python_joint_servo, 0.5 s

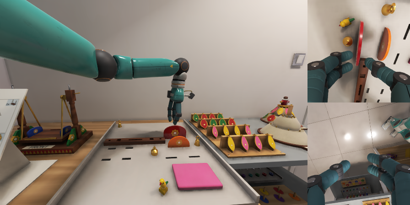R joints 5 146 -4 104 -35 71 56, 363 -407 327, 1 1 -100, -65 76 0, 29, tips 0 -24 145, 12 23 146, -12 23 147. L joints 73 54 -52 69 -102 99 -100, 553 323 112, -8 4 -100, -60 -80 1, 20, tips 0 19 145, 12 -18 147, -12 -18 147. Torso joints 477. Base. Head 46 11. Camera 173 66 284, 68 70 -20, 72 -70 0
right.servo_j([0.090, 2.548, -0.070, 1.814, -0.612, 1.233, 0.973])
right.gripper.move(0.029)
right.move_thumb(0.000, -0.024, 0.145)
right.move_index(0.012, 0.023, 0.146)
right.move_middle(-0.012, 0.023, 0.147)
left.servo_j([1.277, 0.949, -0.907, 1.212, -1.782, 1.723, -1.742])
left.gripper.move(0.020)
left.move_thumb(0.000, 0.019, 0.145)
left.move_index(0.012, -0.018, 0.147)
left.move_middle(-0.012, -0.018, 0.147)
torso.move(0.477)
base.move(0.000, 0.000, 0.000)
head.move(0.798, 0.200)

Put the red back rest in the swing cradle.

right.gripper.move(0.030)
right.move_thumb(0.000, -0.024, 0.146)
left.servo_j([1.293, 0.915, -0.928, 1.174, -1.802, 1.708, -1.806])
left.move_index(0.012, -0.018, 0.146)
left.move_middle(-0.012, -0.018, 0.146)
head.move(0.796, 0.200)
